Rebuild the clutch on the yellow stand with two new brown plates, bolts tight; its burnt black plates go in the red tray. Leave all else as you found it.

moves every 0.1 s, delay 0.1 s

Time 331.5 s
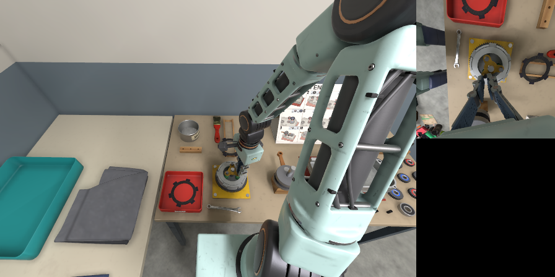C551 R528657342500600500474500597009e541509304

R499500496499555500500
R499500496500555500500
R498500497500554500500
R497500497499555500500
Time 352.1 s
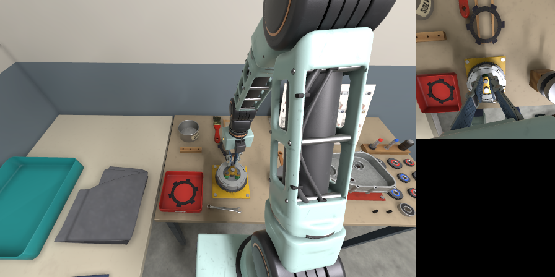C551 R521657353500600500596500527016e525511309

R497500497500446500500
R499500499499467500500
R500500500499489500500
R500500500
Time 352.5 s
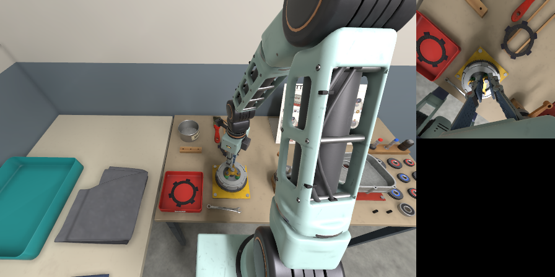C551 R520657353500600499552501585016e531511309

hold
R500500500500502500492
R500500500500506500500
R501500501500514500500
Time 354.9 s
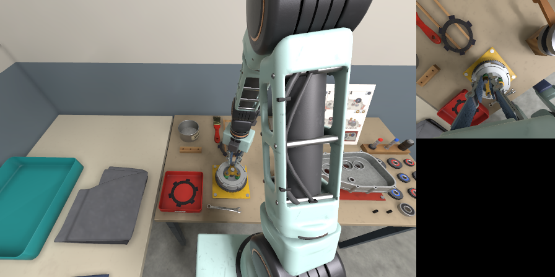C551 R522657353500600499597500474016e521511308

R497501500500443500500
R497500499500442500500
R497500498500442501500
R497500497500446501500
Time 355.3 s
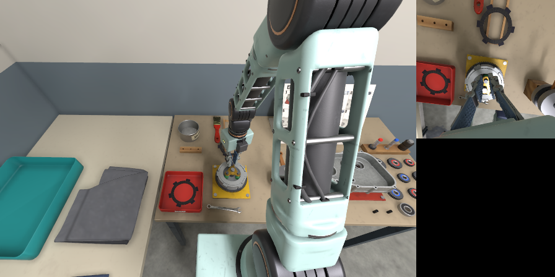C551 R521657353500600499588500548016e526511309

R498500498500467500500
R499500500
hold
hold
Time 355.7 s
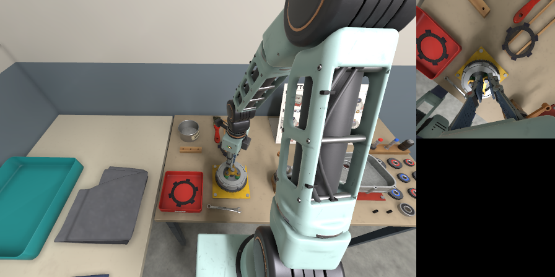C551 R520657353499600500552501585016e531511309

R500500500500506500492
R501500500500514500500
R502500501500530500500
R502500502500545500496
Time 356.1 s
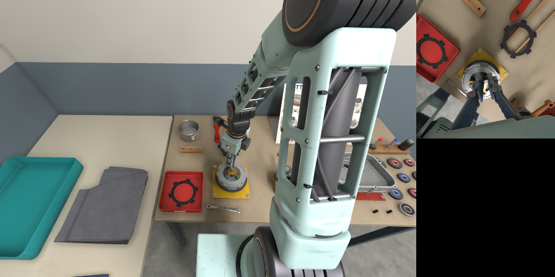C551 R520657353499600500560501580010e530511309

R503500502500552500500
R503500501500555500500
R504500501500556500500
R504500500500555499500
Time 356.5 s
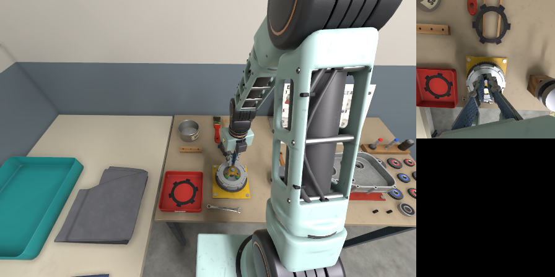C551 R521657353499600499600501507009e523511309

R504500499499555499500
R504500499500555500500
R503500498500551500500
R503499498500543499500
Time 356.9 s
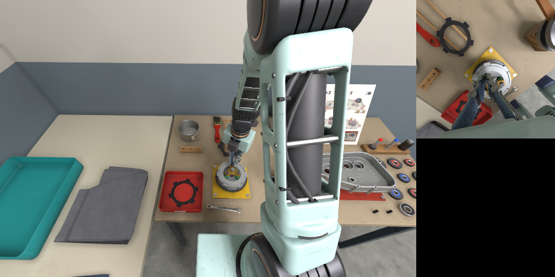C551 R522657353499600499573501432009e517511308

R502499499500526499500e487501498
hold
hold
hold
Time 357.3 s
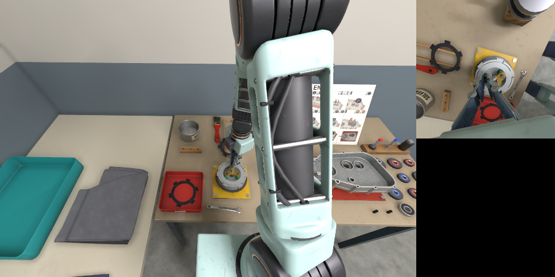C551 R523657352499600500547500412009e514512308

R500499501500481500507
R499499502500461500500
R498500502500449500500
R497501502500444500500
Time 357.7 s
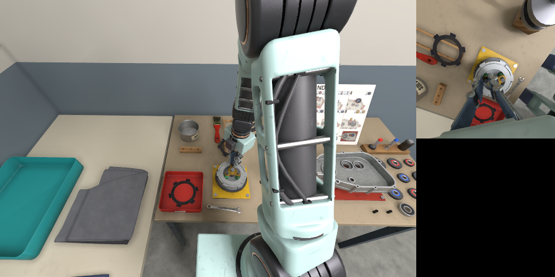C551 R523657353499600499570500428016e516512308

R497500501500443500500
R496500500500441500500
R496500500500442500500
R497500499500443500500
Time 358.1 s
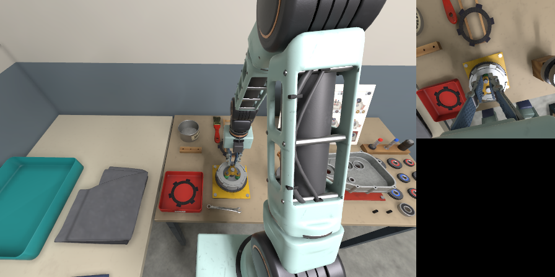C551 R521657353499600499600501507016e523511309

R497500498500442501500
R497500497500446501500
R499500498500466500500
R500500500500489500500
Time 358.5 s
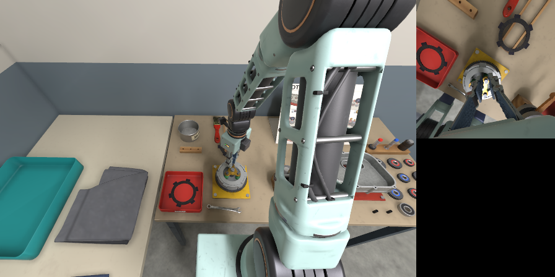C551 R520657353499600499560501580016e530511309

hold
R500500500
R500500500500501500492
R500500500500506500500
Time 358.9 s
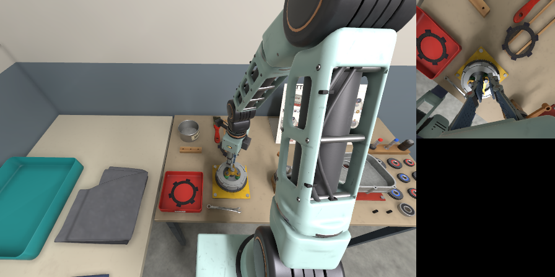C551 R520657353499600499552501585016e530511309

R500500501500514500500
R501500502500530500497
R502500502500545500500
R503500502500552499500
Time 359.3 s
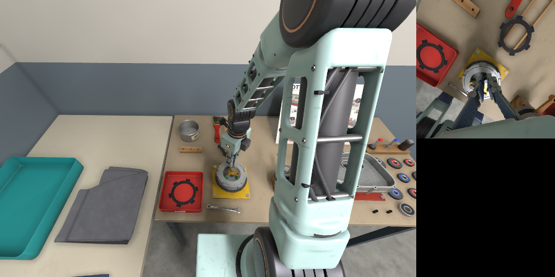C551 R520657353499600499577501563009e527511309

R503500501500554499500
R504500501500556500500
R504500500500555500500
R504500499500556499500
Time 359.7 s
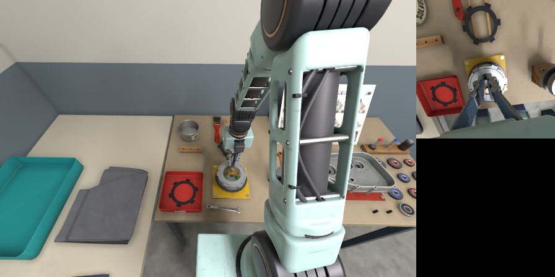C551 R521657353499600499600501497009e523511309

R504500498500554499500
R503500498500550499500
R503500498500543499500
R502500499500525499500
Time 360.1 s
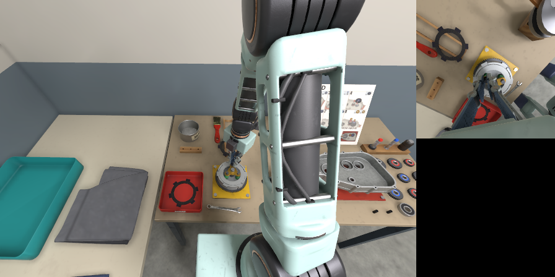C551 R523657353499600499566500425009e517512308

R501500500500508499500
R501500500
hold
R501500500500496500507
